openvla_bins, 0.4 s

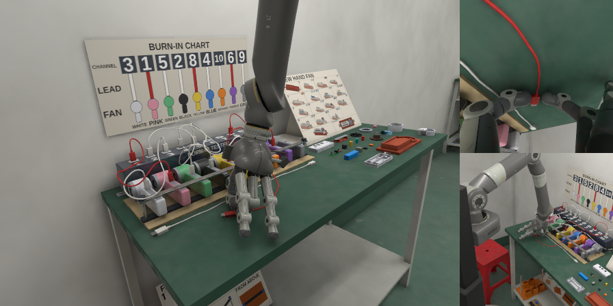R 16 139 621, -22 97 12, 30 19 -94, 18, tips 0 -21 156, 30 124 157, 0 20 160, -30 125 157. Base. Camera 341, -7 -94 -33

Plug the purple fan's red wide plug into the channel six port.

128 128 128 128 128 128 16 128 133 127 128 128 128 128 123 128 128 128 128 128 128 128
